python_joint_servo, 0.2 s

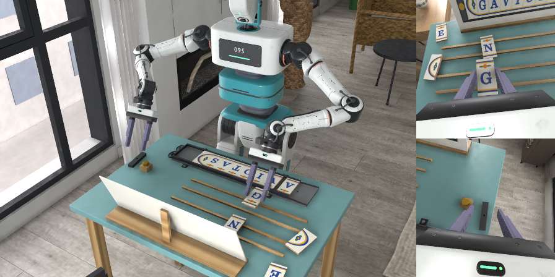R joints 46 65 -62 114 45 -61 47, 526 -302 80, 55 5 -84, 9 -100 0, 70. L joints 44 59 -62 110 34 -62 56, 557 297 70, 61 1 -79, 1 -100 0, 54. Torso joints 399. Base. Camera 1783 928 1168, -71 -48 -52, -54 84 -4
right.servo_j([0.808, 1.136, -1.090, 1.989, 0.791, -1.060, 0.826])
right.gripper.move(0.070)
left.servo_j([0.773, 1.027, -1.080, 1.918, 0.599, -1.080, 0.976])
left.gripper.move(0.054)
torso.move(0.399)
base.move(0.000, 0.000, 0.000)

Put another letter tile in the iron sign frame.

right.servo_j([0.809, 1.136, -1.090, 1.990, 0.790, -1.061, 0.827])
left.servo_j([0.681, 1.203, -1.061, 2.041, 0.600, -0.989, 1.010])
left.gripper.move(0.045)
